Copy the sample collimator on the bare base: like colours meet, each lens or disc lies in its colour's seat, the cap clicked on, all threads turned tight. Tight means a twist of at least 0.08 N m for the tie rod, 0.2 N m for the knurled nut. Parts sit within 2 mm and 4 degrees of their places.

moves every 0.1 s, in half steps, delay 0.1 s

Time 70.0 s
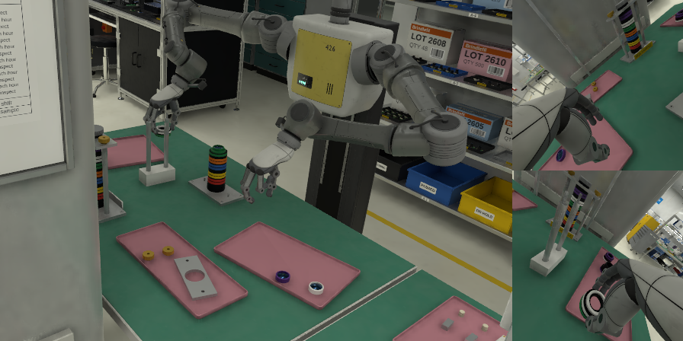C525 R440661660499600500415500447047t513518634i526581635m507582635r489546560e438580752 L520661550501600501581499558044t514480634i526419636m507419636r489457571e626605540

R578458441499490498500t501515498e475514415 L555526407
R578456439499490498500t501515498e477510408 L556526409
R578456439500490500500t501515498e479510399 L556526409499500503500
R578458439500490500500t501515498e483508387 L556526409
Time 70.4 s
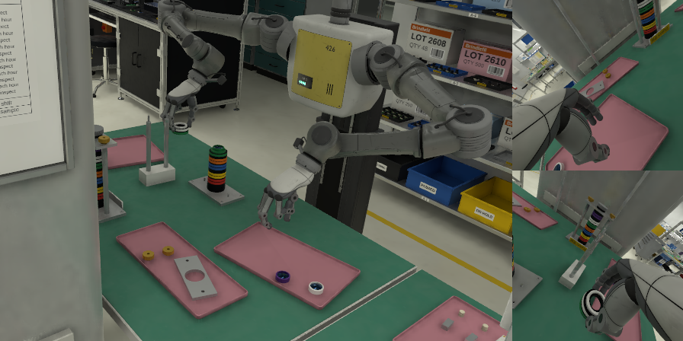C525 R456652647500600500419500441047t513518634i526581635m507582635r489546560e433583736 L531667530501600501581499558044t514480634i526419636m507419636r489457571e640600542

R576462435500490500500t501515497 L556526409
R572466430500490500500t501515497 L556526409
R568474424500490500500t501515498 L553524412
R564480419500490500500t501515498 L548522418
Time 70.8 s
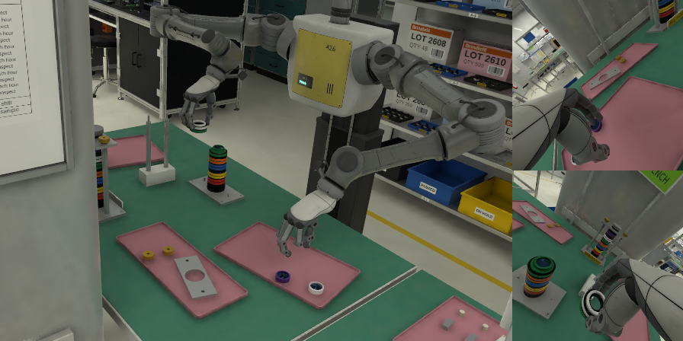C525 R472644633499600500424499435047t513519634i526581635m507582635r489546560e431584712 L542673511500600501582500558044t514480634i526419636m507419636r489457571e647597544

R555486420499490498500t501515498 L542520431
R548492422499490498500t501515498 L535514444
R537496433500490500500t501515498 L525508463
R528500445498492501500t501515498 L515502477
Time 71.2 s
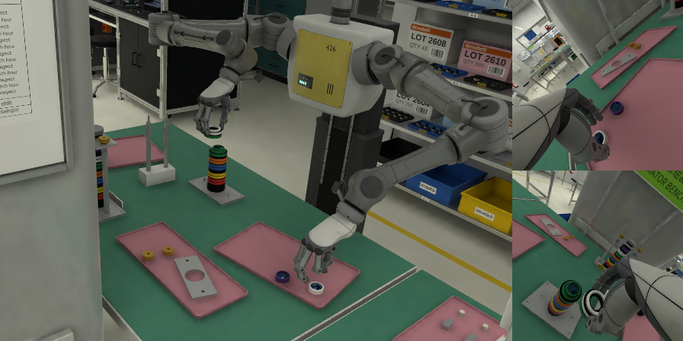C525 R483642615500600501428500430047t513518634i526581635m507582635r489546560e435586688 L551678495499600501582500558044t514480634i526419636m507419636r489457571e648595544

R520502461497492499500t501515498 L507500491
R512502476497494499500t501515498 L502498499
R505500490t501515498
R501498497t501515498
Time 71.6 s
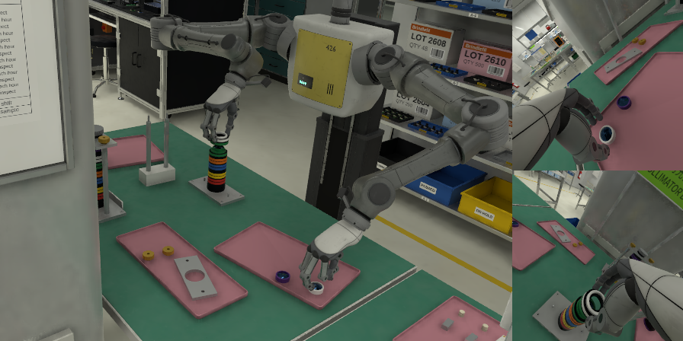C525 R488642605500600500432500426047t513518634i526581635m507582635r489546560e438587679 L554679491499600500581500558044t514480634i526419636m507419636r489457571e648595544

Rt501515498
Rt501515497
Rt501515497
Rt501515498
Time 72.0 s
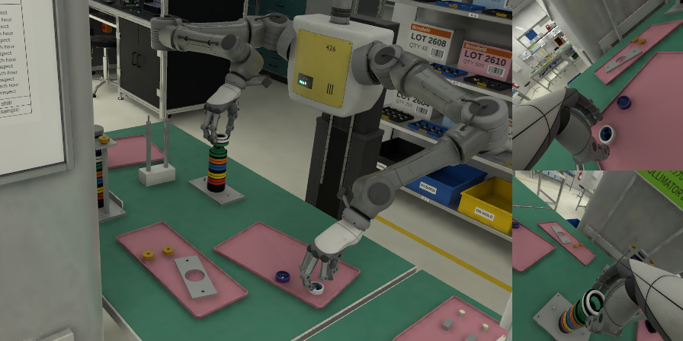C525 R488642605500600500432500426047t513519634i526581635m507582635r489546560e438587679 L554679491500600500581500558044t514480634i526419636m507419636r489457571e648595544

Rt500515498
Rt500515498
Rt500515498
Rt500515498
R500498504t500515498
R498498507t500515498 L498496505
Rt500515497
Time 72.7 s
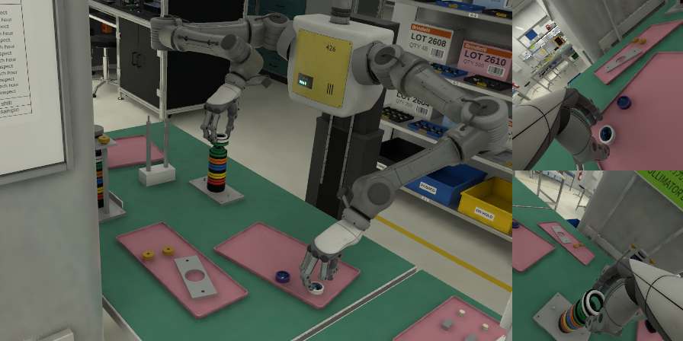C525 R488642605500600500432500426047t513518634i526581635m507582635r489546560e438587679 L553679491500600500581500558044t514480634i526419636m507419636r489457571e648595544

Rt500515497
Rt500515497
Rt500515498
R499502503t500515498 L499502503t500498500i500502500m500501500
R499512503t500515498 L500512504t501494499i500504499m499503499
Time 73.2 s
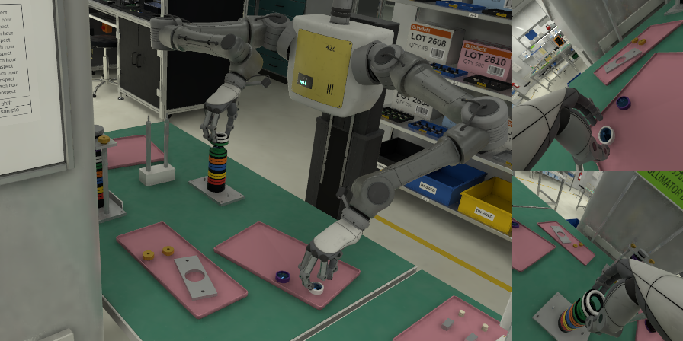C525 R488642605500600500432500426047t513519634i526581635m507582635r489546560e438587680 L553678492500600500581500558044t514480634i526419636m507419636r489457571e648595544

R499522503t500515498 L498522505t500499500i500502500m500501500
R501526502t500515498 L498520505t500499500m500501500
R501522504t500515498 L500512504t500501500i500499500
R500516504t500515498 L501504504
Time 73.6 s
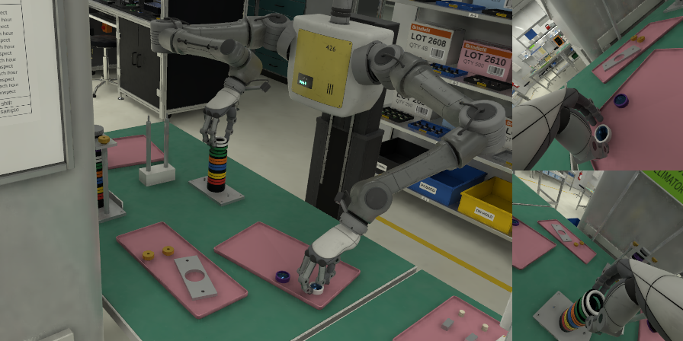C525 R488646605500600500433500426047t513518634i526581635m507582635r489546560e438589680 L553682492499600500581500558039t514477634i526422636m507421635r489457571e647598544

R500508504t500515498
Rt500515498
R501500502t500515497
Rt500515497
Rt500515498
Rt500515498
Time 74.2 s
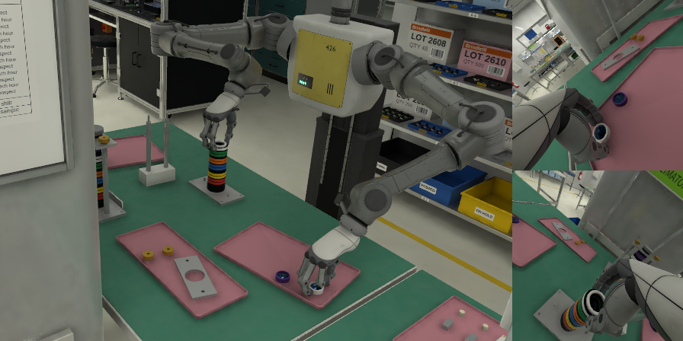C525 R488649605500600500432500426047t513518634i526581635m507582635r489546560e438591680 L553683492500600500581500558039t514477634i526421635m507421635r489457571e647599544

Rt500515498
Rt500510498i500495499m500495499 Lt500498500i500502500m500503500
R499498503t500502500i500499500m500499500 Lt501496500i500505500m500505500
Rt500499500i500501500m500501500 Lt501496500m500505500
L501498502t501496500i500505500m500505500
R501498504t500499500i500501500m500501500 Lt500497500i500505500m500505500
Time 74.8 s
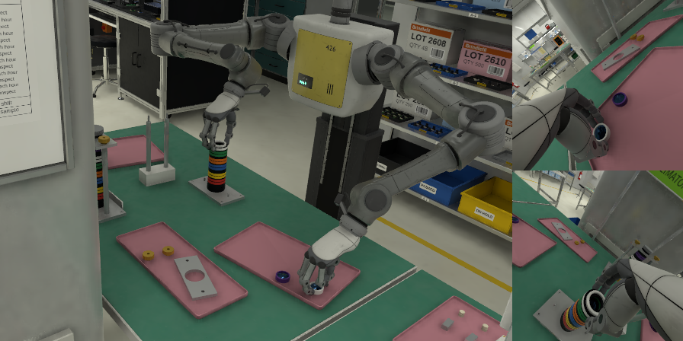C525 R488649605500600500432500426050t513517634i526582635m507583635r489546560e438591680 L553683492500600500581500558031t515473634i526426635m507426636r489457571e647599544

Ri500501500m500501500 Lt500501500i500505500m500501500
R501494504t499497500i500504500m500504500 Lt500497500i500501500m500502499
R501480502 Lt501491498i499502499m500504498r500499498
R493466505i500504500r500499503 Lt501485496i499504498m500506497r500500497
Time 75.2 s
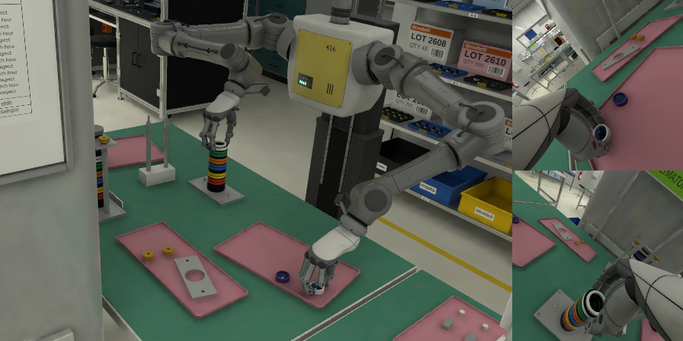C525 R488648605500600500432500426053t513516634i526584635m507585635r489546560e438591680 L553683492499600500581500558030t514474634i526429636m507428636r489457571e647599544

R475458514500502500500r500498506 L500498504t501485496i499506498r500500497
R451454524r500498508 L498494505t501486497m499508498r500500497
R429456533500504500500r500498507 L495480510t501487497i499507498r500500497
R414462538500504500500t500501500r500499505 L491464521t501487497r500500497
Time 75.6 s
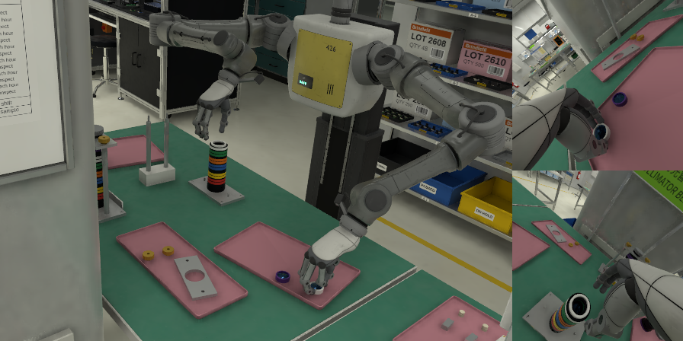C525 R481639608500600500432500427058t512513634i526587635m507587635r489544567e436585685 L553683492500600500581500558027t515472634i526428635m507428635r489456567e647599544

R408466541500506500500 L477458543t501487497r500499497e502480499
R410466538e487482590 L464458565t501486497r500499497
R415470536500504500500r500500501e492488582 L453460581t501486497i499506499r500499497
R423474533500506500500 L449462592t501486497
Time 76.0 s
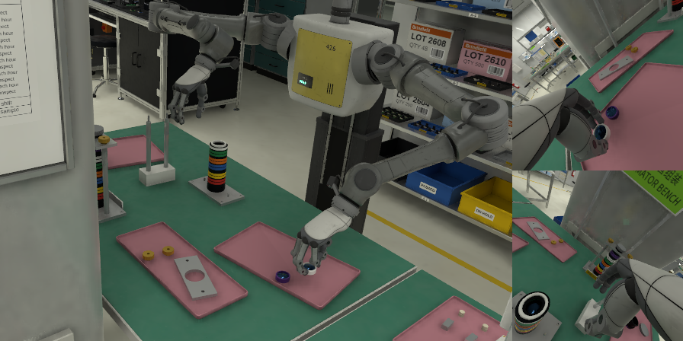C525 R462632616500600500429500429057t513514634i526588635m507588635r489543571e432579705 L547675502500600500581500558027t515472634i526429635m506428635r489455563e648595544

R436478528 L445462598t501486497r500499498
R449482523500504500500 L445462598t500486496
R466486517500504500500 L445462598t500486496r500498499
R481492511 L446464597t500486496e452512486
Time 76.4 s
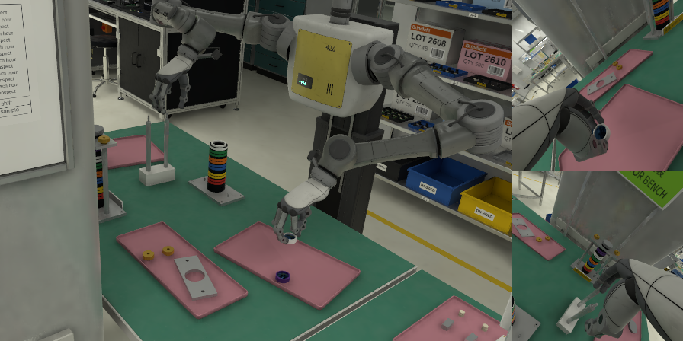C525 R449628621500600500427500432057t513514634i526588635m507588635r489543571e431576717 L536667522499600500581501558027t515472634i526429635m506428636r489454561e645597543

R491496505 L446464597t500487496
L445462598t500487497
L446464595t500486497
L446464597t500486497
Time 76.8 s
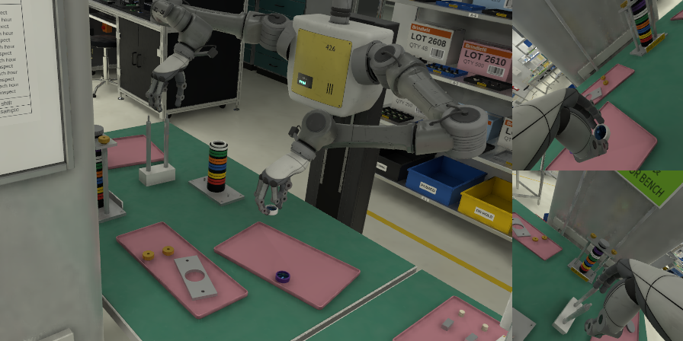C525 R447628622500600500427500432057t513514634i526588635m507588635r489543571e431576720 L524660542499600500581501558027t515472634i526429635m506428636r489453560e635600541

L446464597t500486497e412514488
L445462598t500486496
L446462595t500486496
L446464597t500486496
